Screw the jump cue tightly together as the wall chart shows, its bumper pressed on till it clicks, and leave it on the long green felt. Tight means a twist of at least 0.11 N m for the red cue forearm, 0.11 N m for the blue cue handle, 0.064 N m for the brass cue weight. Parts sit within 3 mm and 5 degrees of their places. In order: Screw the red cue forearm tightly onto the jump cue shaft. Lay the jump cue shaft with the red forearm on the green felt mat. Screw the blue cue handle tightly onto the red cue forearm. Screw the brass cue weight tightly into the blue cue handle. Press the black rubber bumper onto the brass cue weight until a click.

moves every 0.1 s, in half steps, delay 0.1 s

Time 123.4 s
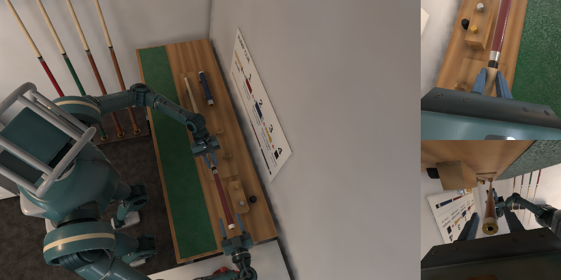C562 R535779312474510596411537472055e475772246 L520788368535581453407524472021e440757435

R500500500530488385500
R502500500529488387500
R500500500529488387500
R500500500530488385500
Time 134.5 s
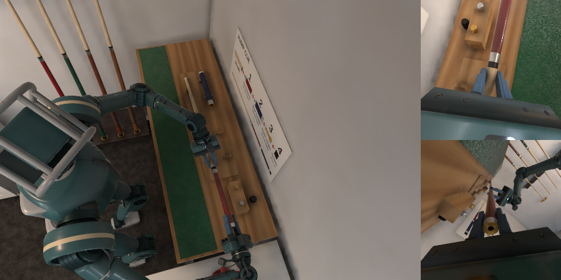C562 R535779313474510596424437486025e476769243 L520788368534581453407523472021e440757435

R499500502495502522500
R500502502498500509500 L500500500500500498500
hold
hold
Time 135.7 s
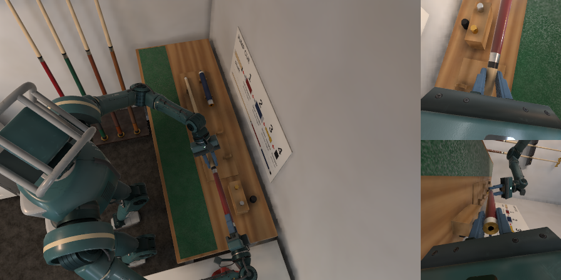C562 R535779313474510596463407500025e476768241 L520788368535581453407524472021e440757435

R499500502495502522500
R498500500489504538500
R498498500493504529500
R500498502497500513500
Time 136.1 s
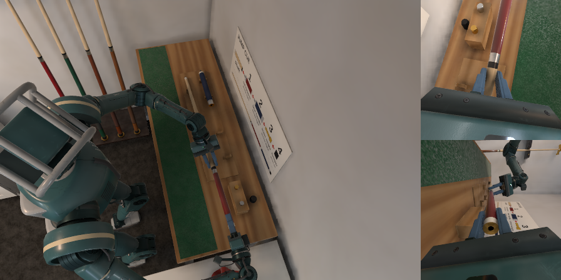C562 R535779313474510596481402505025e476767241 L520787368534581452407523472021e440757435

R500500502499500504500 L502500500
hold
hold
R499500502500500502521
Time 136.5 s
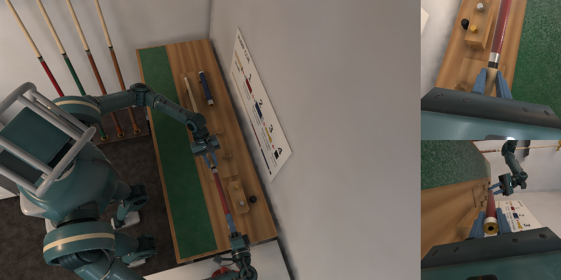C562 R535779313474510596482402505025e476767241 L520787368534581453407523472021e440757435

hold
hold
R500500498
hold
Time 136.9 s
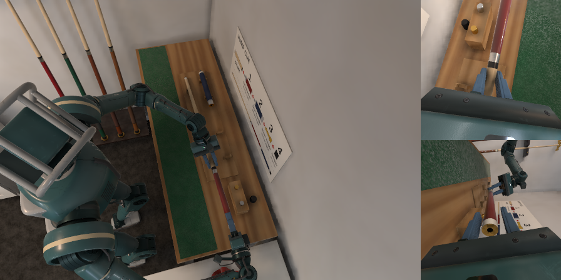C562 R534779313474510596483402505046e476767241 L520788368535581453407524472021e440757435

hold
R501500498
R504498484
R509496469 L499498502
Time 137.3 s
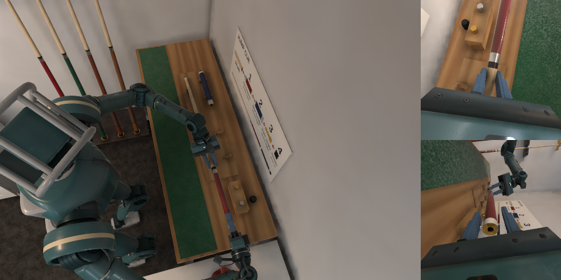C562 R535779312474510596483402505046e476766240 L520788368535581453407524472021e440757435

R513494453 L494490516502500501500
R515494445 L484482533507500502500
R512494451 L464488553506500507500e473478538
R507498469500498494500 L443500568503502512500
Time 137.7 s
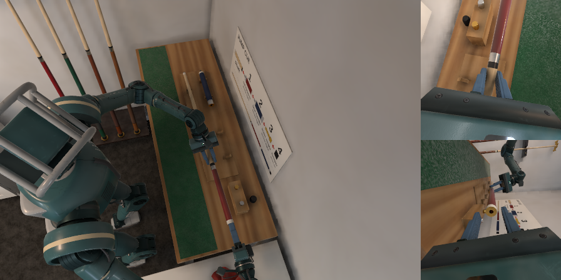C562 R538777301474509596483402505046e478763238 L516785375533583455406523473021e437754440

R495498489511494456500 L431508578502502514500
R485496504525492413500 L427512577502500514500
R478496510531490395500e475528500 L427516577502500514500
R476496510532490393500e477528506 L427516577500502515500
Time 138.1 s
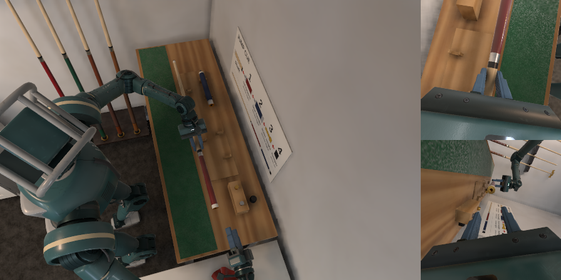C562 R535777301474509596434425489046e475766238 L501788392524586456404513474021e422751450

R476498510532490393500e477526506 L427514577500500515500
R478498510532490393500e479526505 L426514575502500514500
R478498510532492391500e479526505 L430520572501500512500
R478496512532492393500e477524508 L438524565499500513500
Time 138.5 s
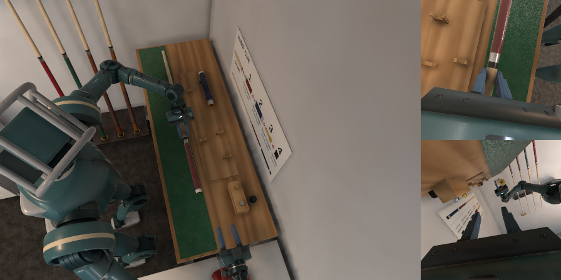C562 R530776303474506596403501474046e470772239 L485792408516588455404504474021e405745457

R476496512532492393500e478524512 L453534551500500508500
R476498510532494393500e477526514 L470544535
R478498510532494391500e477526514 L479546522
R478496510532494391500e479524516 L486538516
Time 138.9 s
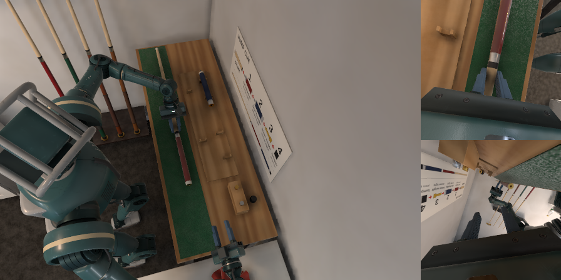C562 R525776306474504596439576480046e465778242 L477800417512589455403500474021e398742459

R478496510532496393500e478524518 L492526508
R478498510532496393500e478524520 L497516503
R478498512530496391500e481522523 L500508500
R481496513532496391500e482522525
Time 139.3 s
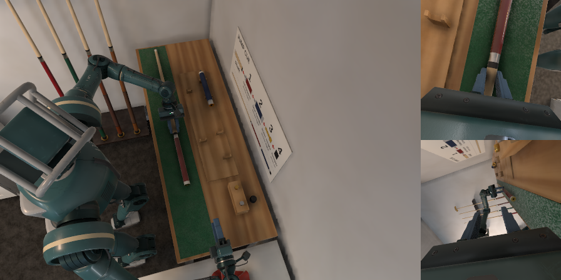C562 R520775308474502597516599502046e460783246 L475804418512589456403500474021e397743459

R483498515532496391500e484520525
R483500515530498391500e484518527
R484498517530498391500e485516529
R486498518532498391500e489516530
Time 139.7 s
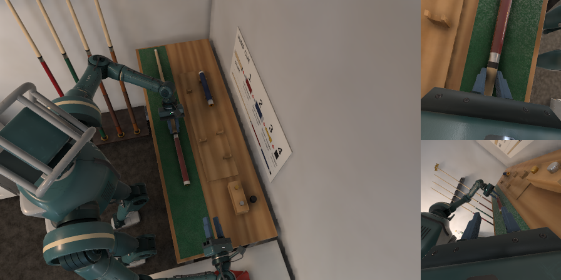C562 R516775311474501597582553522046e456787252 L475804418512589456403500474021e397743459

R489500519532498391500e491514529 L502504500
R489500521529498395500e492508517
R488498526522498418500e493504504 L502504500500500500500
R489498528515500447500e493504506
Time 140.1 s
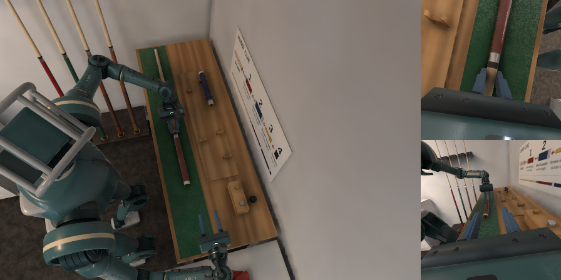C562 R513774316473500596594478526046e454789256 L475804418512589455403500474021e397743459

R495500520507500471500e496504507
hold
hold
hold
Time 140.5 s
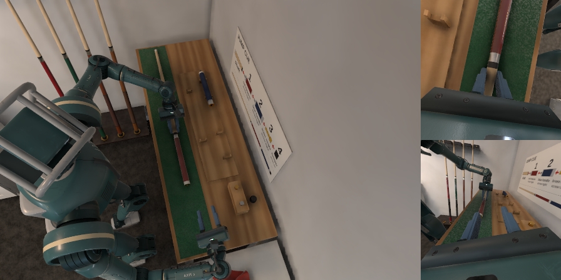C562 R513775319474500596591466525046e454790257 L476804418512589455403500474021e397743459

L500500500500500500500
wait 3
L500500500500500500521
hold
hold
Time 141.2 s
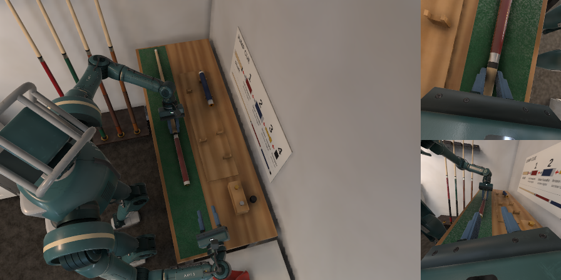C562 R513774319474500596591466525046e454790257 L476804418512589455403500474031e397743459

hold
hold
hold
L500494500
L500476500
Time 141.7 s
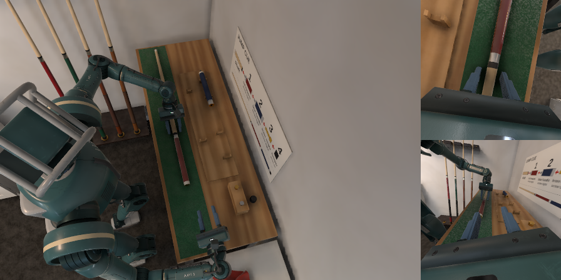C562 R513775319474500596591466525046e454790257 L475804418512589455403500474042e397743459

L504456507501500498500
L512436522505500497500
L521436542508498492500
L535458572513496486500
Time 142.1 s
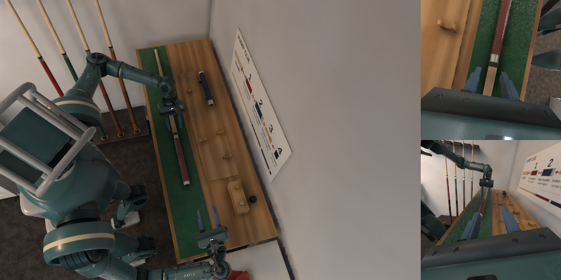C562 R513774319474500596591466525046e454790257 L477793421514590458403503474042e396738460

L546482591516496483500
L550492599518496481500
L551494601519496479500
L551496602519496479500
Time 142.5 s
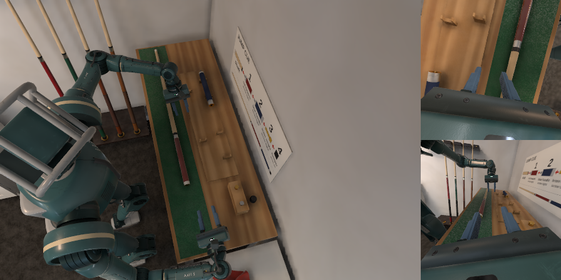C562 R513775319474500596591466525046e454790257 L487789441527591469406519473042e397738460

L551496601520496480500
R500500500 L551494601520496480500
L550494599520496480500
L547494595520496480500
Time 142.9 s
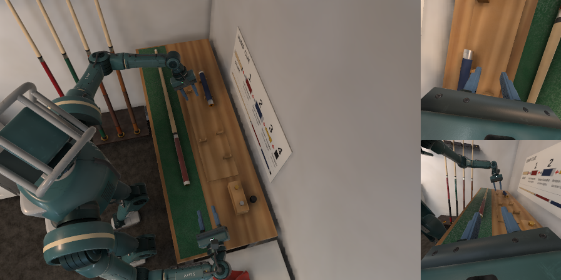C562 R513774319474500596591466525046e454790257 L498787463541590483410536474042e402740459

L539496581516496483500
L529496557512498489500
L517496533508498492500
L508500514
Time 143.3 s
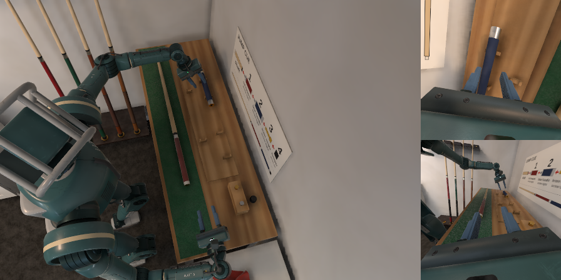C562 R513774319474500596591466525046e454790257 L505786478550586493415548477042e406741458

hold
L500500500
hold
L504508499
L512526499
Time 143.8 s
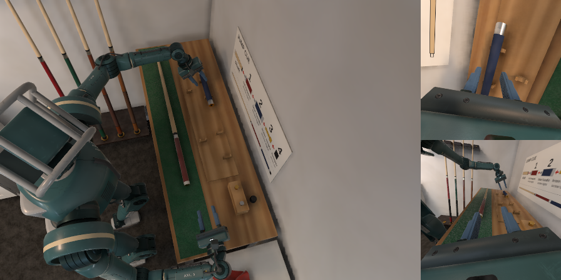C562 R513774319474500596591466525046e454790257 L506786479551586494416549477042e407741458

L520542499500502502500
L524546498e528514489
L524542498502500500500
L520534499
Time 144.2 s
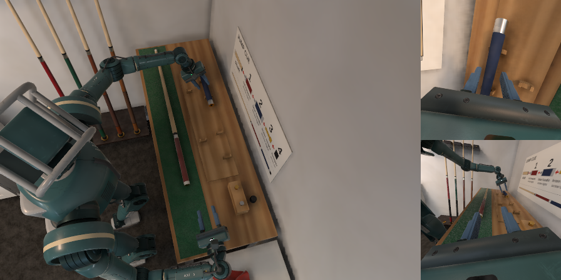C562 R513775319474500596591466525046e454790257 L510795479550586494415548478042e413745456

L515528496
hold
hold
hold
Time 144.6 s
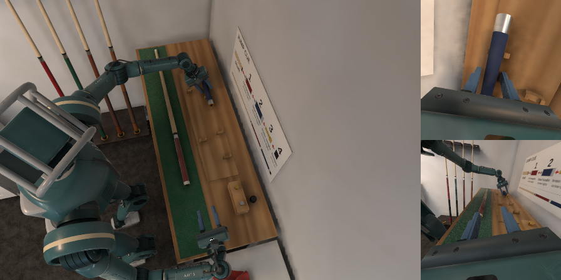C562 R513774319474500596591466525046e454790257 L513800479551586495415549478042e415747455

L500500500500500500460
L500500500500500500460
L500500500500500500460
L500500500500500500467
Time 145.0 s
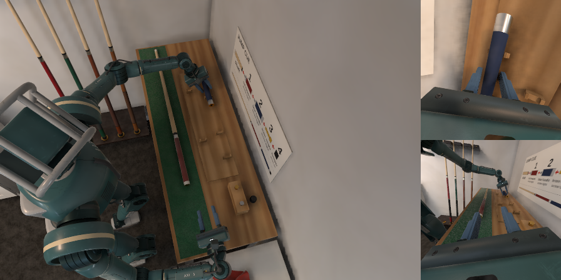C562 R513774319474500596591466525046e454790257 L513800479551586495415549478029e415747455

hold
hold
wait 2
L500480502
L500456498
